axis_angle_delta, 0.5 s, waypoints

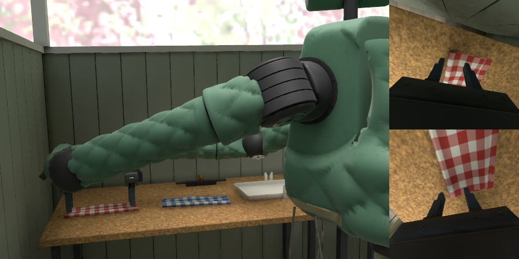R 861 219 41, 0 0 -100, 92 -39 0, 46. L 953 437 41, 0 0 -100, 92 -39 0, 46. Base. Camera -474 896 510, 79 -59 -13, -60 -80 -3

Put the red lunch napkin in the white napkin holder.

right position: -0.3 0.0 -2.5; rotation: 0.90 0.43 -0.06 0.3
left position: -0.3 0.1 -2.5; rotation: -0.08 -0.99 0.08 0.8
base: 0.0 0.1 0.0
